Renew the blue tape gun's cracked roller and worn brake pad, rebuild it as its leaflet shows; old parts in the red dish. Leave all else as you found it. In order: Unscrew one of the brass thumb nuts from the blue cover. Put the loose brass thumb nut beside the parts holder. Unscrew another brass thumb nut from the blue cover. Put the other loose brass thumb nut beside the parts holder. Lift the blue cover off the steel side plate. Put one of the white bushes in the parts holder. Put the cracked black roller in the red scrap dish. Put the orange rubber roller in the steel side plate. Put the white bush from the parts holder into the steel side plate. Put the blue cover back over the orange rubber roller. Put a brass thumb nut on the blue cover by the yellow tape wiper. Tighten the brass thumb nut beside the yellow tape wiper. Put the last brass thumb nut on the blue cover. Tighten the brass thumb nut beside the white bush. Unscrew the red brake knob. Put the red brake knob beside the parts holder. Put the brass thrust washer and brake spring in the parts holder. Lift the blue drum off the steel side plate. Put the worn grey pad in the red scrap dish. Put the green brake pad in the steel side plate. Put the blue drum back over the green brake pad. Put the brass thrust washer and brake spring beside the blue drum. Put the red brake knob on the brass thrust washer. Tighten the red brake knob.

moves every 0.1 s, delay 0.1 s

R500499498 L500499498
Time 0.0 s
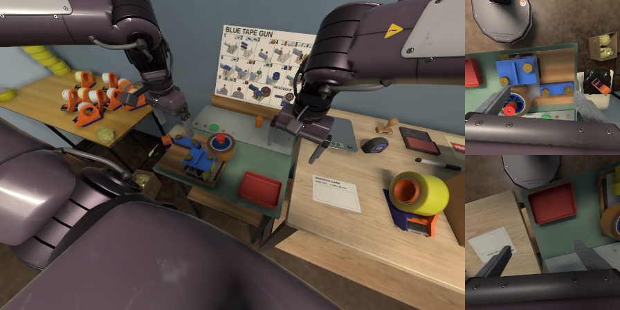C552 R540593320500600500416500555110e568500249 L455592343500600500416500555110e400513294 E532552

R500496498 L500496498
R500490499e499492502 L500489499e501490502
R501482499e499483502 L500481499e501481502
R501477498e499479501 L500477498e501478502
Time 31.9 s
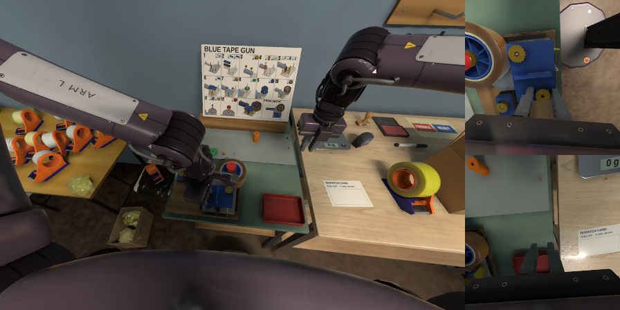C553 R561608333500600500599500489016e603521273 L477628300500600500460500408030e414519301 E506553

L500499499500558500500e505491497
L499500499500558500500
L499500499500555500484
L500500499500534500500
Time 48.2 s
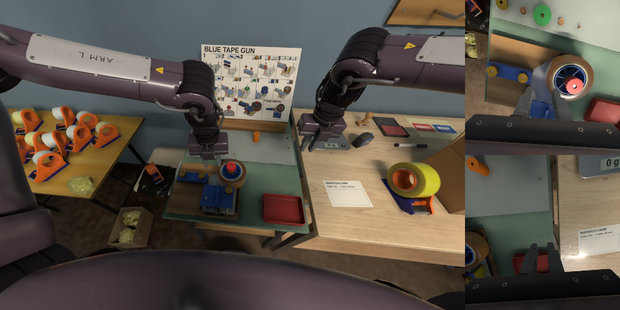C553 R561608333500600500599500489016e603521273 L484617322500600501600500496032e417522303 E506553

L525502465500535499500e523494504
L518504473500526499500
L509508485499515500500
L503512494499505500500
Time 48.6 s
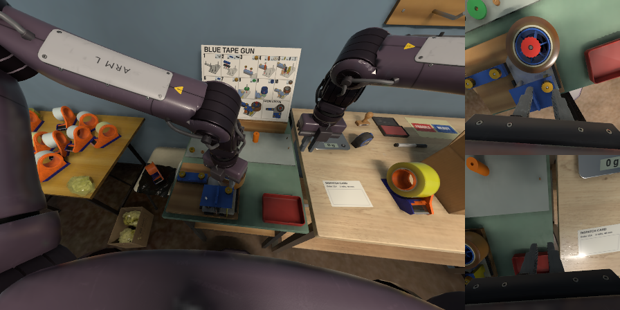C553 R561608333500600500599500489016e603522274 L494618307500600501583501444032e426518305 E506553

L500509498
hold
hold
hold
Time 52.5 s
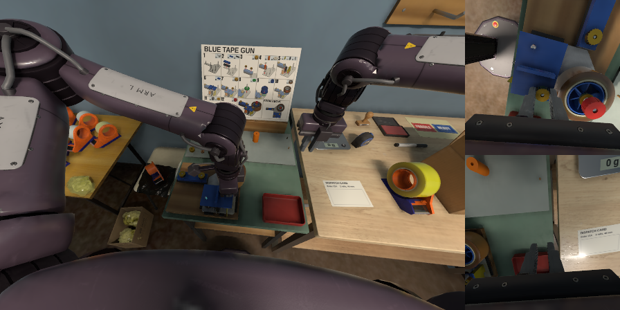C553 R561608333500600500599500489016e603521273 L495629306500600500485500599022e427532312 E506553

L499499499500447500500
L499499499500451500515e498509503
L499500499500470500508
L499500499500490500500
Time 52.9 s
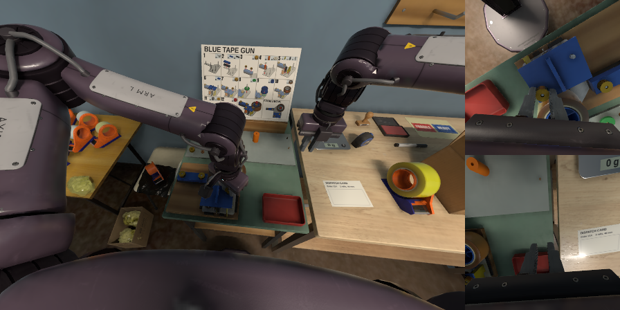C553 R561608333500600500599500489016e603521273 L495629306500600500419500559022e427534312 E506553

hold
hold
L500499499
L500499499500504500500
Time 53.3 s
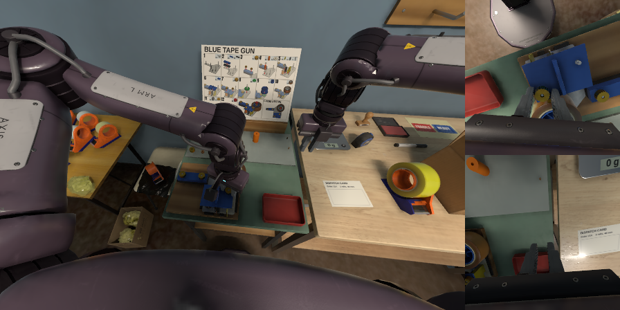C553 R561608333500600500599500489016e603522273 L495629306500600500414500552030e427535312 E506553

L499499499500525500500
L499500499500547500500e502490497
L499500499500556500500
L499499499500558500500
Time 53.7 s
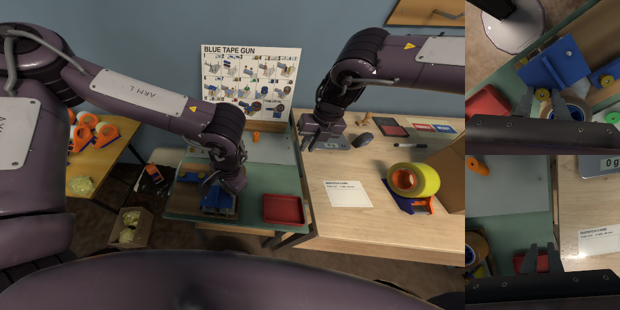C553 R561608333500600500599500489016e603521273 L496629306500600500439500579030e428532312 E506553

L499499499500559500500e503490497
L499499499500559500500
L499500499500558500500e505487495
L500500498500558500500
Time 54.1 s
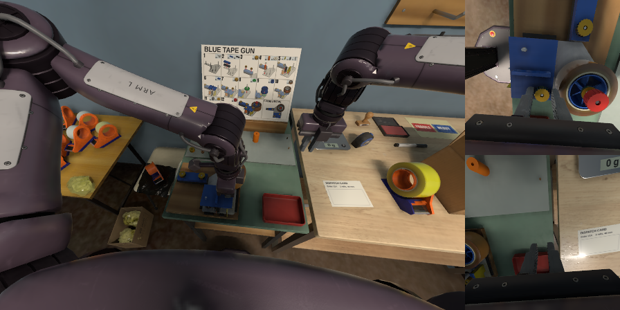C553 R561608333500600500599500489016e603521273 L495629306500600500524500597030e429528310 E506553

L499499499501558500500
L499499499500559499500e504488495
L499499499500559500500
L499499499500559500500
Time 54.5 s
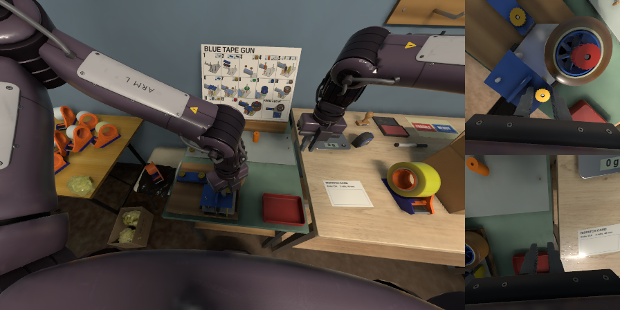C553 R561608333500600500599500489016e603521273 L495629306500600500591500542030e431522308 E506553

L499500499500558500500e506489494
L499500499500558499500
L499499499500559499500
L500499499501559500500e509487493
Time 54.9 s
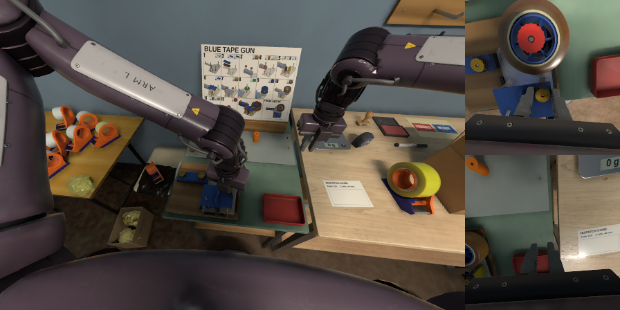C553 R561608333500600500599500489016e603521273 L495629306500600500589500455030e433517305 E506553

L499499499501558500500
L499499499500558500500
L499500499500558500500e510488492
L499500499500559500500
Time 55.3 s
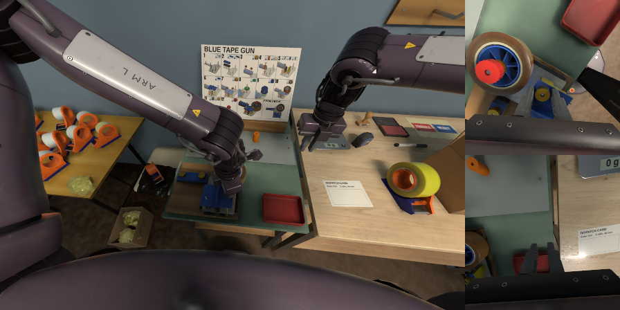C553 R561608333500600500599500489016e603521273 L495629306500600500521500402030e437511302 E506553

L499499500500559500500
L499499499500558500500e511489491
L499499499500558500500
L500499499500558500500
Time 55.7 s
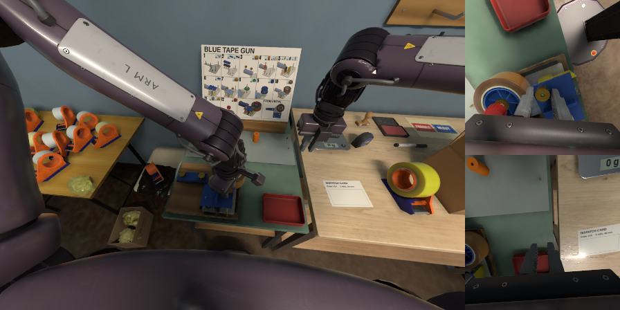C553 R561608333500600500599500489016e603521273 L495629306500600500436500423030e442506297 E506553

L500500499500559500500
L499500499500554500484e512491489
L499499499500533500500
L498499499500511500500
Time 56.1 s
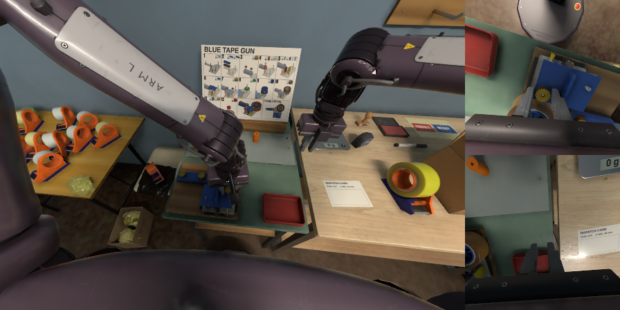C553 R561608333500600500599500489016e603521273 L496629306500600500400500499030e447501293 E506553

hold
hold
hold
hold
L499499499500475499500
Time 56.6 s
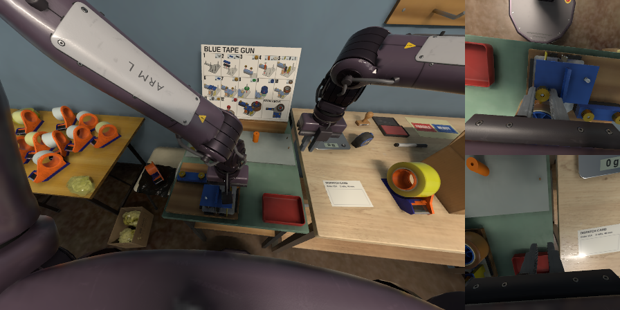C553 R561608333500600500599500489016e603521273 L495629306500600500400500509023e447501292 E506553

L499499499500450499500
L499499499500443499500e489511512
L499499499500442499500
L499499499500441499500
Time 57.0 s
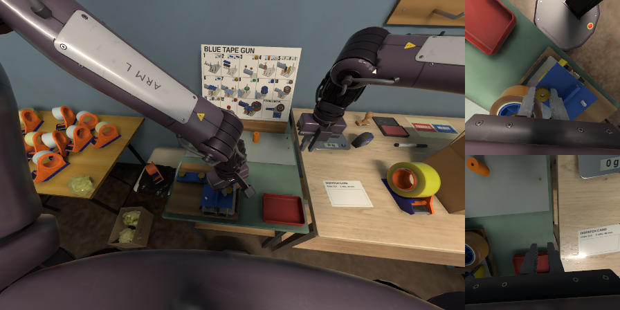C553 R561608333500600500599500489016e603521273 L495629306500600500418500443023e444504295 E506553

L499499499500441499500e489512510
L499499499500441499500
L499499499500442500500
L499499499500442500500
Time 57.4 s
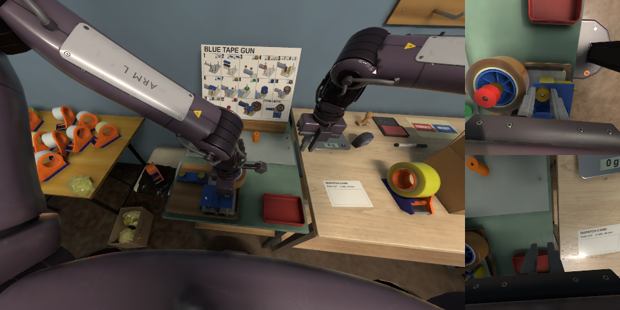C553 R561608333500600500599500489016e603521273 L495629306500600500495500400023e438509300 E506553

L499499499500441500500e493512508
L499499499500442500500
L499499499500442500500
L499499499500442500500e494512507
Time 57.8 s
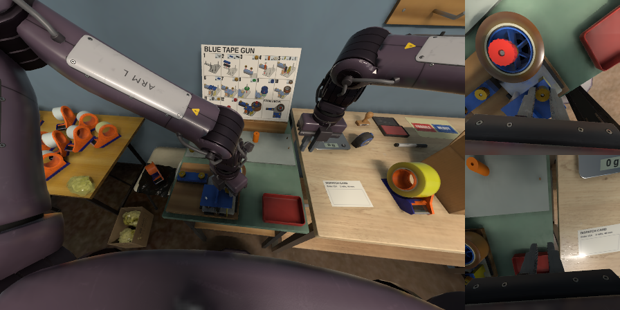C553 R561608333500600500599500489016e603521273 L495629306500600500574500433023e435514304 E506553

L499499499500441500500
L499499499500441500500
L499499499500442500500e495512506
L499499499500442500500
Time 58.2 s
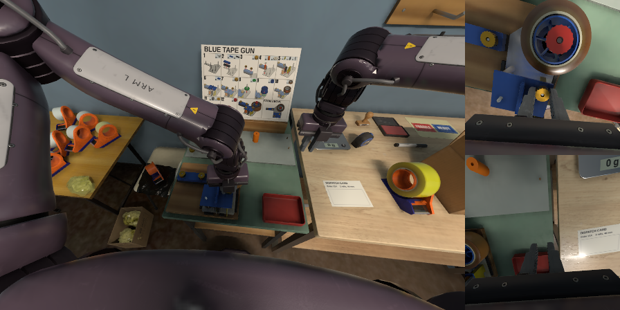C553 R561608333500600500599500489016e603521273 L495629306500600500599500517023e431520307 E506553

L499499499500441500500e496511505
L499499499500441500500
L499499499500441500500
L499499499500441500500e496511504
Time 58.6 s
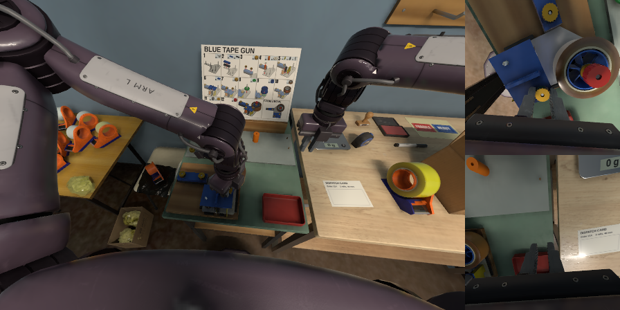C553 R561608333500600500599500489016e603521273 L495629306500600500548500588023e429525309 E506553

L499499499500442500500
L499499499500442500500
L499499499500441500500e497510504
L499499499500441500500
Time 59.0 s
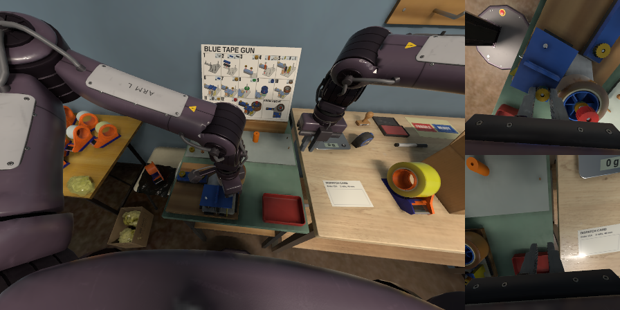C553 R561608333500600500599500489016e603521273 L495628306500600500462500592023e428531311 E506553

L499499499500446500515
L499499499500467500507e499504501
L499499499500489500500
hold
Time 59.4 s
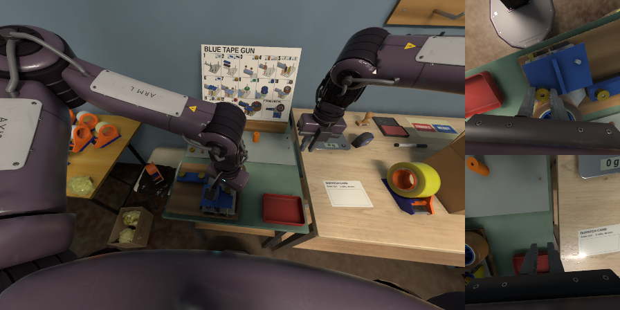C553 R561608333500600500599500489016e603521273 L495629306500600500414500552023e427534312 E506553

L499499499500500500500
hold
hold
hold
L500500499500504500500
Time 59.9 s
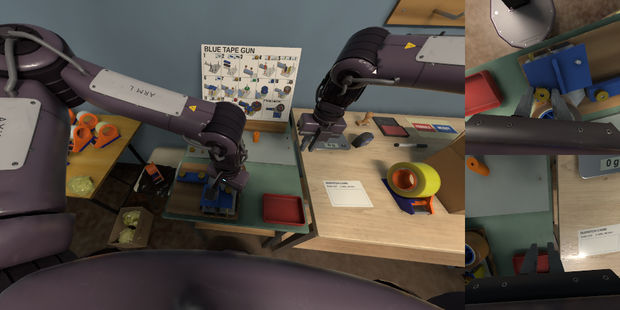C553 R561608333500600500599500489016e603521273 L495628306500600500414500551030e427534312 E506553

L499500499500525500500
L499499499500547499500
L499499498500557499500e501491497
L499500499501558500500
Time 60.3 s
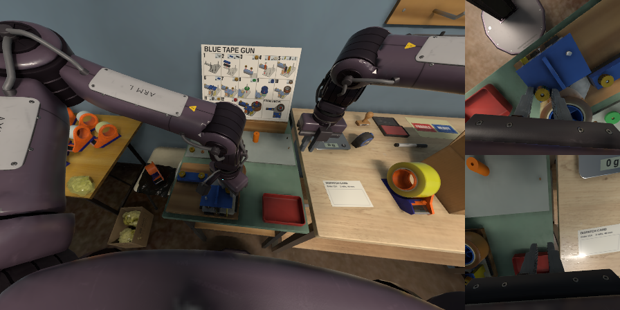C553 R561608333500600500599500489016e603521273 L496628306500600500439500579030e427533312 E506553

L499500499501558500500e506488496
L499499499500559500500
L499499499500559500500
L500499499500558500500e506489496
